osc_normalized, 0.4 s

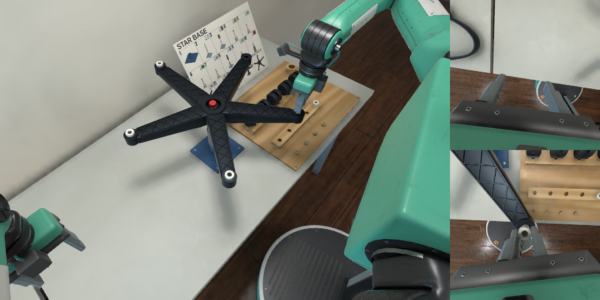R 367 -236 262, 3 4 -100, 1 -100 -4, 22. L 576 420 338, 0 0 -100, -21 -98 0, 72. Base. Camera 243 350 843, 32 -47 -82, -85 -52 -3

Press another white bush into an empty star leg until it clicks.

[0.003, 0.005, 0.133, 0.000, 0.000, 0.000, 1.00, 0.000, 0.000, 0.000, 0.000, 0.000, 0.000, -0.31, 0.000, 0.000, 0.000]
